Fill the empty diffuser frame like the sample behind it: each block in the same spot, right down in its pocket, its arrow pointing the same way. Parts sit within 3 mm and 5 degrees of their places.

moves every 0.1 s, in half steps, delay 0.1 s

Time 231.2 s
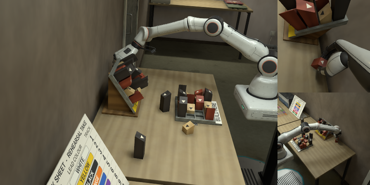C526 R484689691482596519428500431037t522536677i533594678m509594679r486557594l469555585e609598669

Rt501522494i499492497m499490496r500501496l501501497
R503496500t503535489i498486495m499484493r500500496l501501496
R507482499t503537488i498484495m499482493r500500496
R516466494i498483495r500500496l501501496
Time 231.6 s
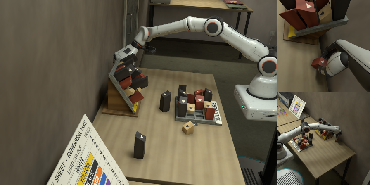C526 R484689692482596519428500431034t522538676i533594677m509593678r486557591l470556582e609598669

R540454482r500500496
R569454469500498500500r500501496l501501497
R588454459500496500500r500501496l500501497
R592458455500494497500
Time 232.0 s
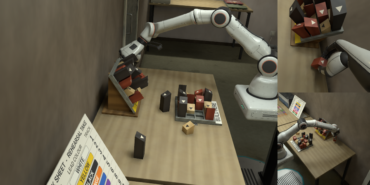C526 R494680687481596519428499430034t522538676i533594677m509593678r486558586l470558578e616585666

R592462450500494497500r499501496l500501497
R591464445499494496500
R591464443499492496500r499501497l500501497
R589466443499490496500
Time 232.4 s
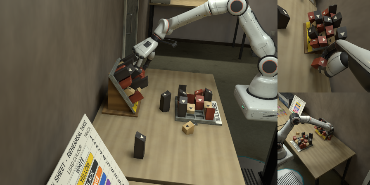C526 R514672677480596519431499427034t522538676i533594677m509593678r486558581l469559574e632566659

R587468438499488496500r500502498
R586468434497488497500
R582468432497488497500
R579470429499486496500
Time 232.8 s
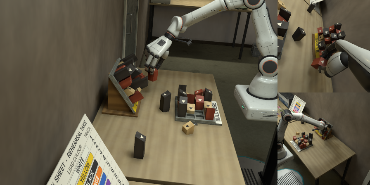C526 R530666665478596517437499423034t522538676i533594677m509593678r486560580l469560572e649555652

R576472426499484496500
R575472422499482496500
R572472419499480496500
R570474416497480497500
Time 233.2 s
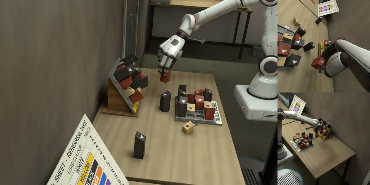C526 R547659650477596515446500416034t522538676i533594677m509593678r486560579l469559572e665549644

R566476415497480497500
R563478412499478499500
R559480410500476497500
R556482410499476496500
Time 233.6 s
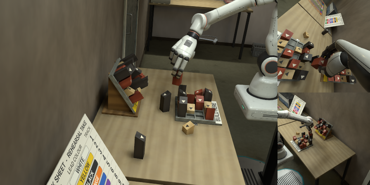C526 R561654631474596512459500409034t522538676i533594677m509593678r486560579l469559572e679547640

R553486404497474497500
R549492406496474498500
R545500407497474497500
R537508414497476497500
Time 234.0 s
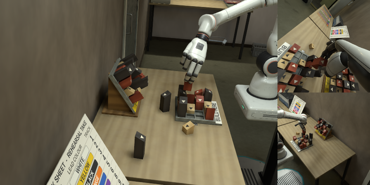C526 R573652611473596507476501403034t522538676i533594677m509593678r486560579l469559572e688547639

R525516439497482497500
R514522468496488498500
R505516487
hold
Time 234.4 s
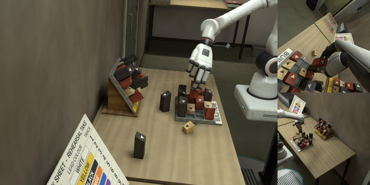C526 R579656597474596503490501401034t522538676i533594677m509593678r486560579l469559572e688547639

hold
hold
hold
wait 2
R500500503
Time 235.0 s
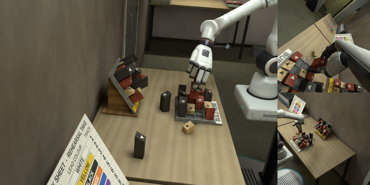C526 R579656596474597502490500400034t522538676i533594677m509593678r486560579l469559572e687547639

hold
hold
hold
R501510501
R501536501501496501500
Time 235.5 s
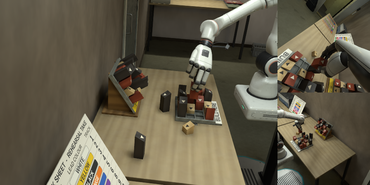C526 R579656596474596502490500400034t522538676i533594677m509593678r486560579l469559572e686547639

R501564501
R501582501
R501582501
R501572501
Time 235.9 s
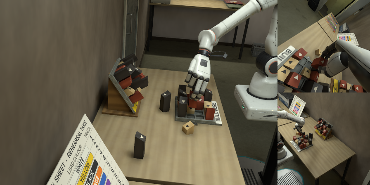C526 R579671596474597503492500400034t522538676i533594677m509593678r486560579l469559572e679547638

R501554501501500501500
R501534501
R501518501500500500500
R501510501
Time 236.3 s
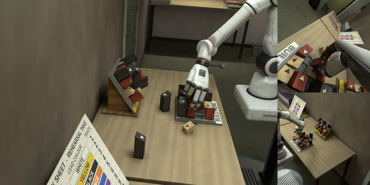C526 R579682597474596503492501400034t522538676i533594677m509593678r486560579l469559572e670548637

R501508501
R503506500
R503504500
R501504501
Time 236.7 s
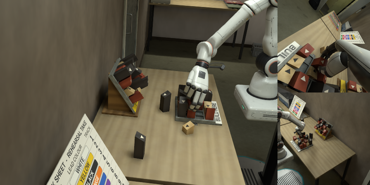C526 R579684596474597503492501400034t522538676i533594677m509593678r486560579l469559572e668549637

R501506501
R501506501
R501506501
R501508501
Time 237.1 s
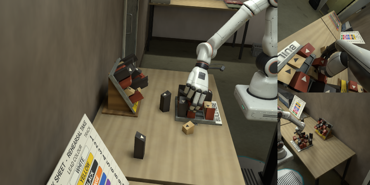C526 R579685596474597503492501400034t522538676i533594677m509593678r486560579l469559572e667549637

R501508501
R501508501
R501508501
R501510501
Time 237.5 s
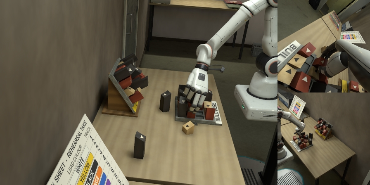C526 R579687596474597503492501400033t522538676i533593677m509593678r486560579l469559572e666549637

hold
hold
R500500500t501520495i499490498m500490497
R500502503t500502500i500499500m500499500
Rt500499500i500501500m500501500
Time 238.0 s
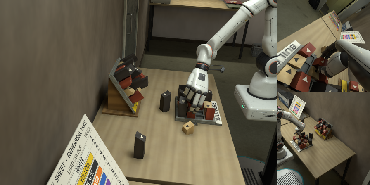C526 R579686596474596503492501400034t522538676i533593677m509593678r486560579l469559572e666549637

R500502503t500499500i500502500m500501500
R500500503t500499500i500502500m500502500
R501492501t500498500i500502500m500502500
R501474501t500497500i500503500m500503500
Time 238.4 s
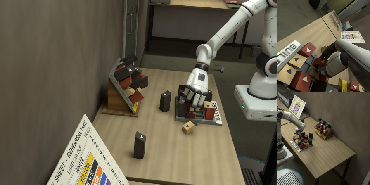C526 R579687597474597503492501400039t521536677i533596678m509596678r486560579l469559572e665549637

R500450500500498500500
R499424496500496497500i500501500m500502500r500500504l501497504
R498410486502492496500r500498505l501496505
R490426466502484490500r500497510l501497508
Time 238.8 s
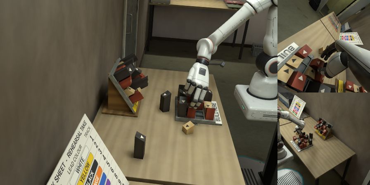C526 R579677596474597503493501400044t521533677i533599678m509599678r486560580l469559573e673548638

R482456446499474484500i500501500r500500506
R477486434501468480500r500500505l501499504
R477506431501466480500r500500503l500500503
R479526430501466480500
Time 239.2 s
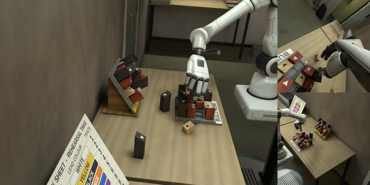C526 R576666585483599500511502401045t521533677i533599678m509599678r486558589l470555581e666549635

R480540431502468482500r500500503l500500502
R483558437502472485500r500499502
R486570447502476487500r500499502
R493562469500484494500
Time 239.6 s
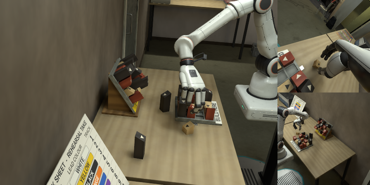C526 R573673572495600500532502405045t521533677i533600678m509599678r486558592l469555584e644557627

R498540489499494499500
R503516500
R503504503
hold
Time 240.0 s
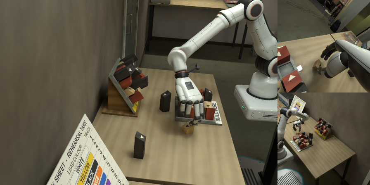C526 R572685566501600501542501409045t521533677i533600678m509599678r486557594l470555584e635564622

hold
hold
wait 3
R503496503
hold
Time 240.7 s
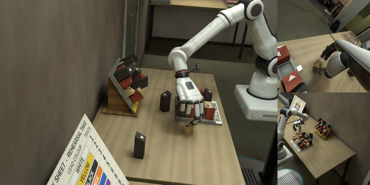C526 R572685566500600501541501409045t521533677i533600678m509599678r486557594l470555584e635563622

hold
hold
R503502500t500496500i500504500m500505500
R503506500
R503510500
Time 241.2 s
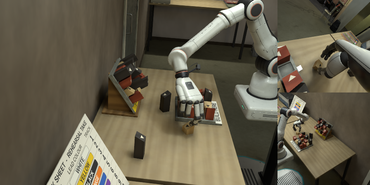C526 R572686566500600501541501409049t521531677i533602678m509602678r486557594l470555584e635563622

R503512500
R501522501
R503532503
R503524503
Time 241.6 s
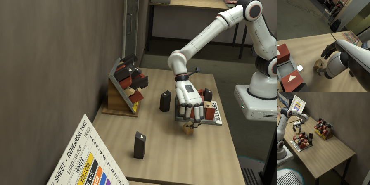C526 R572690566500600501541501409053t521529677i533604678m509604678r486557594l470555584e634565622

hold
R501496501499500501500
hold
hold
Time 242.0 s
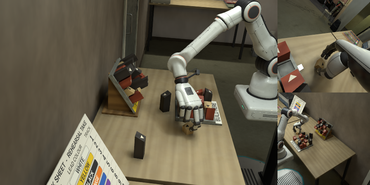C526 R572692566500600501541501409053t521529677i533604678m509604678r486557594l470555584e632566621

R503510503t500504500i500498500m500497500
R503520503t500506500i500496500m500494500
R503518503t500506500i500496500
R501508501t500505500i500496500m500494500
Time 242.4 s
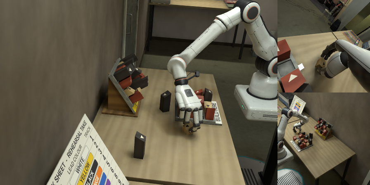C526 R572695566500600501541501409045t521533677i533601678m509600678r486557594l470555584e631566621

Rt500504500i500496500m500494500
Rt500504500i500496500m500494500
Rt500499500i500496500m500499500
Ri500496500
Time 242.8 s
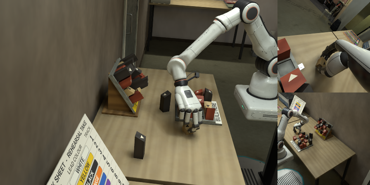C526 R572696566500600501541501409038t522537677i533596678m509595679r486557594l470555584e631567621

Rt500502499i500501500m500498499
Rt501517497i499496499m500491497r500501498l501501499
R503496503t503530492i499489497m499485495r500500496l501501497
R504480504t503538487i498482495m499481492r500500496l501501496
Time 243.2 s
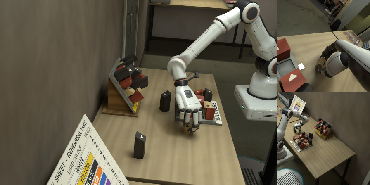C526 R572696566500600501541501409035t522538677i533595678m509594678r486557593l470555583e631567621

R508460509500502500500t503536488r500500496l501501496
R519442526500512500500i498482495m499480492r500500496l501501496
R531432548500524500500r499500496
R541432562499532499500r499501496l500501497
